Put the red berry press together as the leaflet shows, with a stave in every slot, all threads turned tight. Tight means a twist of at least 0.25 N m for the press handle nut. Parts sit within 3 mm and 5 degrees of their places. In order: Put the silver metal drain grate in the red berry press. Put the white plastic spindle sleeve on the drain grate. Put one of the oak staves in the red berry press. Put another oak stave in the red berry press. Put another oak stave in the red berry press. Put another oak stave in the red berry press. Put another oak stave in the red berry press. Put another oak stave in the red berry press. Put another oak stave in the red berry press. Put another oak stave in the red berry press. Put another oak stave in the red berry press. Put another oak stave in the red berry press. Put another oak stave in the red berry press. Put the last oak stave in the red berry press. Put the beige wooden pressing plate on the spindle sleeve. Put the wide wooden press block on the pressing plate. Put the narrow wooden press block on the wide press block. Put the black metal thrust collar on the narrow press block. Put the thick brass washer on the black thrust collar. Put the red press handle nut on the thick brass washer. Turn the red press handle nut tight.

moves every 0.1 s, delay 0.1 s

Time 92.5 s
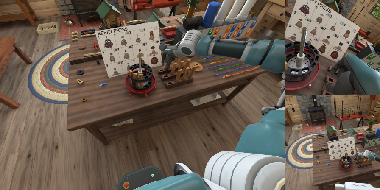C555 R531614379486599496478501598013t515527624i515567625m507544574r490541566l479539559e601547299

R538504535499493505500
R536504535499493505500
R528507527499494504500
R518511517500496502500
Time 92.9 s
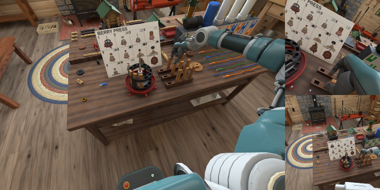C555 R547616394479597492469501595013t515527624i515567625m507543574r490541566l479539559e600550300

R508509507501498501500
hold
R500500498
hold
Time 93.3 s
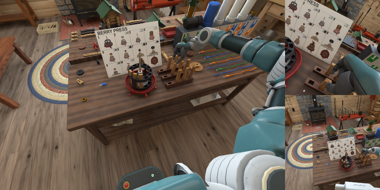C555 R550619397477597492466500594013t515527624i515567625m507543574r490541566l479539559e598553302

hold
R499505498
R500512498499500499500
R500516498t500504500i500496500
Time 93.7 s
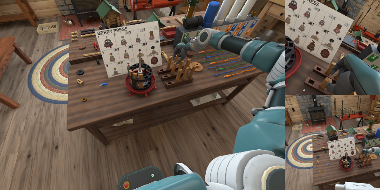C555 R551621397477597492466500594013t515527624i515567625m507543574r490541566l479539559e598553302

R499515498
R498509498t500504500i500495500
R499503498t500504500i500495500
Ri500495500
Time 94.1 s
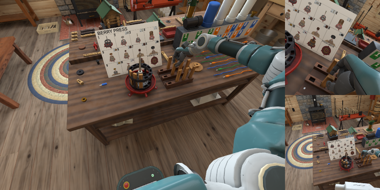C555 R551626397478597491466501594007t515531624i516562625m507543574r490541566l479539559e597556303

Rt500503500i501495500
Rt500504500i501495500
Rt500501500i500498500
Rt500505499i500495498m500500499r500500499
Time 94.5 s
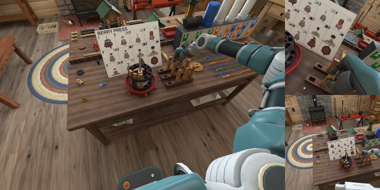C555 R551626397478597491466501594002t515534625i516558626m507543574r490541566l479539559e597556303

Rt501509497i502491496m500500497r500500497l500500497
Ri502491496
Rt501511497i502490497m500500497r500500497
R499498498i501490497m500500497r500500497l501501498
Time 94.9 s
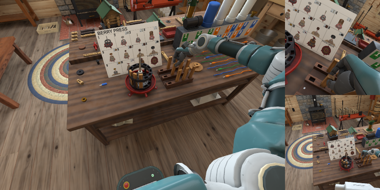C555 R551626397478597491466501594001t515535624i517557625m507544572r490541563l479540556e597556303

R499488498t501510497m500500497l501501498e500495501
R499473499m500500497r500500497l501501498
R498458498500497500500m500500497l500500498
R497451498500493500500m500500497r500501497l500500498
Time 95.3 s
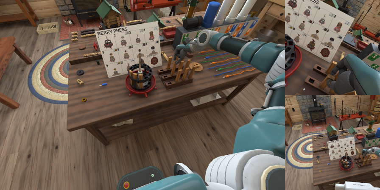C555 R551620397478597491466501594001t515535624i516557625m507544568r490541560l479541554e597554303

R494448498500488500500e495488505
R488450499500483500500m500500497r500501498l500501498e489487509
R477455498500481500500e483487515
R467461497500480500500
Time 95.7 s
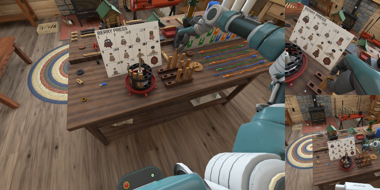C555 R547598397480597487448501586001t515535624i516557625m507544565r490542557l478541552e596548304

R459471496500480500500m500501499r500501499
R454481496500480500500
R451490496499481500500
R449495496500481500500
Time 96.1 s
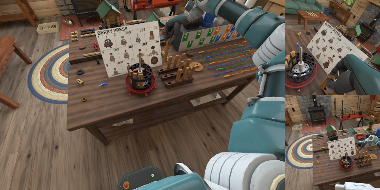C555 R531588396485597482426501567001t515535624i516557625m507545563r490542556l478541551e587544311

R449499495500481500500e461499522
R449500495500481500500
R449499495500481500500
R448500495500480500500
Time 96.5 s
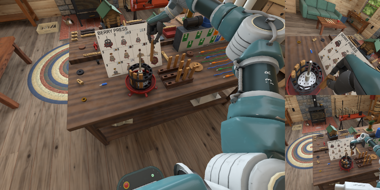C555 R510587395490597478410501544001t515535624i516557625m507545563r490542556l478541551e571544320

R450500490500480500500
R452500482500481500500
R458500472500481500500e472501506
R464500465500481500500e484499503
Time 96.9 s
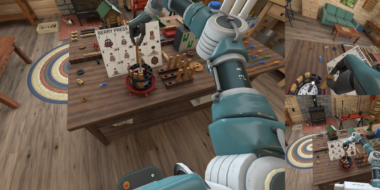C555 R490588390497597475401501517001t515535624i516557625m507545563r490542556l478541551e553546326

R474505469500484500500e491503501
R483514479500488500500e490508502
R492514489500492500500
R497507495
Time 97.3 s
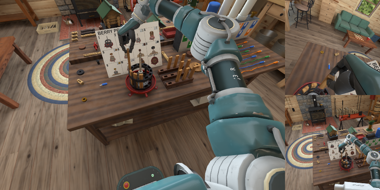C555 R480592380503597476400502495001t515535624i516557625m507545563r490542556l478541551e548547327

hold
hold
hold
R499501499
R499504499
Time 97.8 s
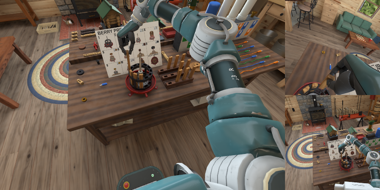C555 R480592379503597476400501494001t515535624i516557625m507545563r490542556l478541551e548547327

R499506499
R500505498
R500505498
R500506498
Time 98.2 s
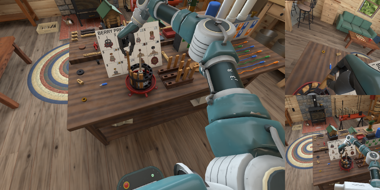C555 R480595379503597475400501494001t515535624i516557625m507545563r490542556l478541551e547549327

R499504498
hold
hold
hold
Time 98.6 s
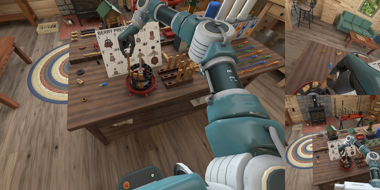C555 R480596379503597475400501494001t515535624i516557625m507545563r490542556l478541551e548550327

Rt502510497r499501499
hold
hold
hold
hold
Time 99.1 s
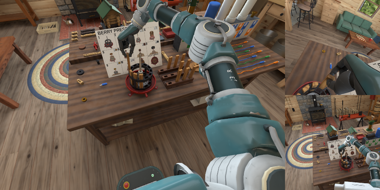C555 R480596379503597475400501494001t516535624i516557625m507545563r490543556l478542551e548550327

R501513497500502501500
R502528497500503501500
R502537498500502501500
R500536499e497515500
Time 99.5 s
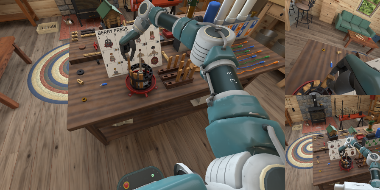C555 R481604379501597475400500496001t516535624i516557625m507545563r490543556l478542551e550553327

R499529498e496513500
R499521498t501508498i501493498e495512500
R500516498t500503499i500497499e495510500
R500512498t500499500i500501500
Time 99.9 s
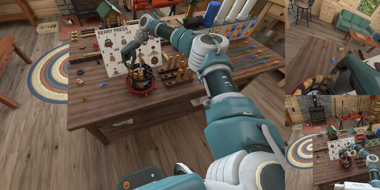C555 R481616379501597475400500496001t516535624i516558626m507545563r490543556l478542551e549559327

R499507498t500498500i500501500
Rt500498500i500502500
Rt501498500i500502500
Rt500497500i499504500
